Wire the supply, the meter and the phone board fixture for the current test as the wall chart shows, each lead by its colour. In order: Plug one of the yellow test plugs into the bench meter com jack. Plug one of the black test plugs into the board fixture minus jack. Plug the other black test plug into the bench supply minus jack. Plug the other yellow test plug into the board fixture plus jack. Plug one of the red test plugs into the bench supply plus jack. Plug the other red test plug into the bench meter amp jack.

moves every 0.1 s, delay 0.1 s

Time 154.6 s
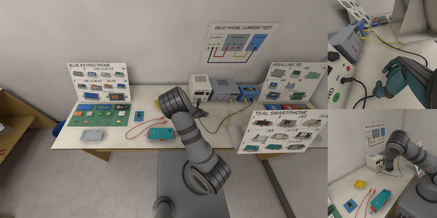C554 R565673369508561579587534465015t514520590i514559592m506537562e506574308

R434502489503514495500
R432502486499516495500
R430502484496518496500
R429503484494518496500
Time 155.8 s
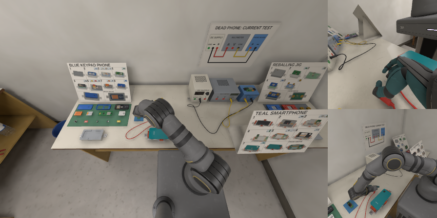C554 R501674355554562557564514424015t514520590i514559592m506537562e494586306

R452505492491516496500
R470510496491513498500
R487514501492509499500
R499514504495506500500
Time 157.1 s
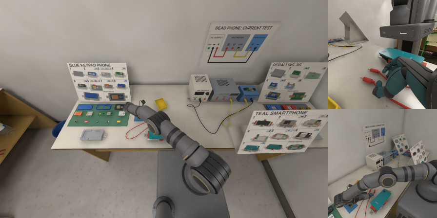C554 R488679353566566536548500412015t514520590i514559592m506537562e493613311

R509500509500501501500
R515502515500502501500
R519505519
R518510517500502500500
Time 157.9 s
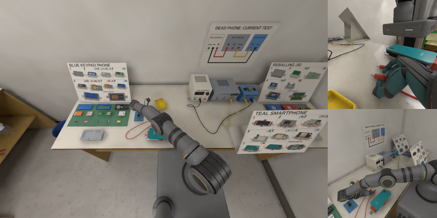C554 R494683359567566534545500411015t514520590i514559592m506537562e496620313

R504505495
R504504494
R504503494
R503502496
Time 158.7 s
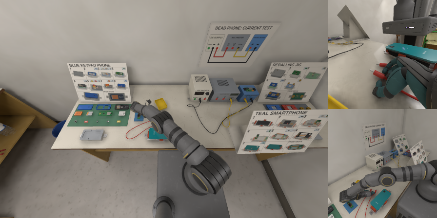C554 R496685357567566534545500411015t514520590i514559591m505536562e497617314

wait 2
Rm500500499
Rt500499501
hold
Ri499501500
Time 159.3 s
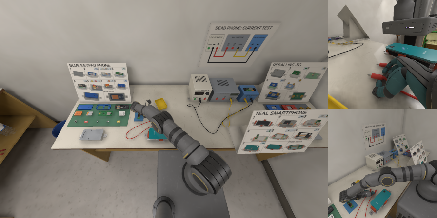C554 R496685357567566534545500411015t514520590i514558591m505536563e497618314

R502500500
R504500499500499500500
R505500498
Rt499500500
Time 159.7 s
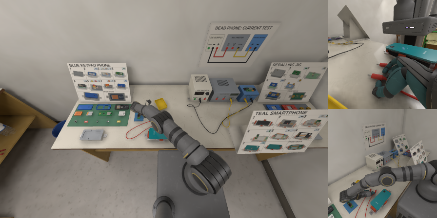C554 R496685357567566534545500411015t515520591i514558591m505536562e497617314

R504501499
R502501500
hold
Ri499501501
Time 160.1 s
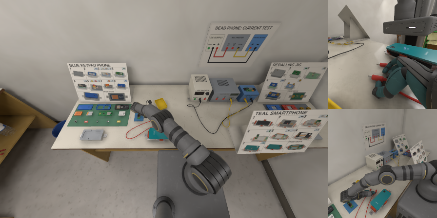C554 R497685357567566535546500411015t515520591i514559591m505536562e497615314

hold
Rt498500500
Rt498501500
Rt500505500i500496501
hold
Ri500495500
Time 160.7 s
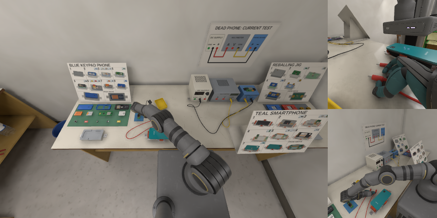C554 R497685357567566534546500411013t514521591i514558592m505536562e497615314

Ri501495500
Rt500499500i501495500
Rt499497500i500495500
Ri500495500
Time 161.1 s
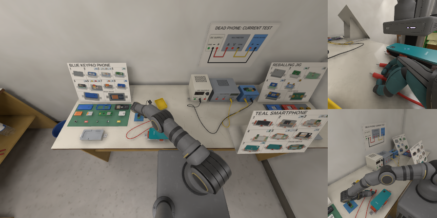C554 R497685357567566534546500411008t515524591i515552592m505536562e497615314

Ri500495500
Ri500495500
Ri500495500
Ri500495500
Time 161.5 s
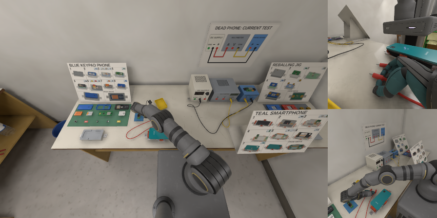C554 R497685357567566534546500411007t515522590i515547592m505536562e497615314

Rt499500500i500499500
Rt500509497i501492495m500500499
Rt501517492i503486489m500500497
Rt502522489i504482485
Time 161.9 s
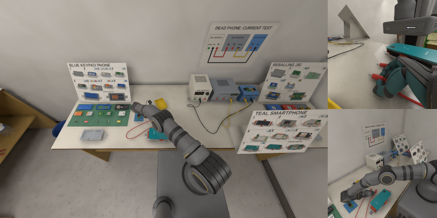C554 R497685357567566535546500411004t515524590i516544591m505536561e497615314

Rt502520490i504483486m500500497
R501498500t502521489i504481485m500500497
R501494500
R506486501500499500500t502520488m500500497
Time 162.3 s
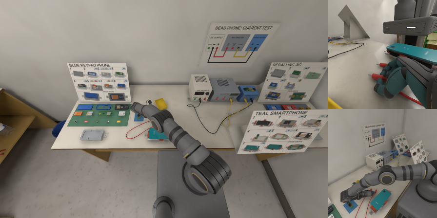C554 R497685357567566535546500411002t515526590i516545592m505536558e497615314

R512476502500497501500t502516491i504483487
R526471505501493502500t502511494i503486491m500500498
R542472507502488505500t501508496i502489493m500500498
R554477509503483506500m500500498e524427497
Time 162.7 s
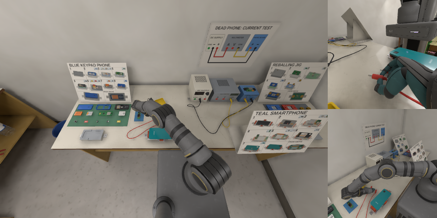C554 R501679358564567538550501413002t514526591i516545592m505536555e498606315

R561483509503480508500t502511494i503487491m500501498e526431492
R563488509503478508500t502513493i503485489
R564492510503477508500t502515492i503484488
R565494510503477508500t502517490i504482486
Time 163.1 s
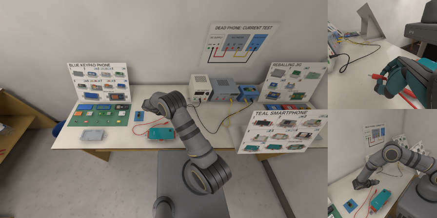C554 R518674362549569553567509426002t514526590i516545592m505537553e506584314

R564496511503477508500t503519489i505481484
R564497511503477508500t503520488i505480483
R564498511504477509500
R563498512504477509500
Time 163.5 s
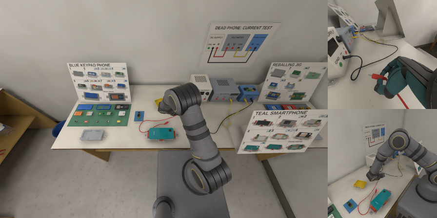C554 R538672366528570565582518445002t514526590i516545592m505537553e515571311

R563499513504477509500
R562500514503476509500
R562502515503476508500
R562505517502477508500
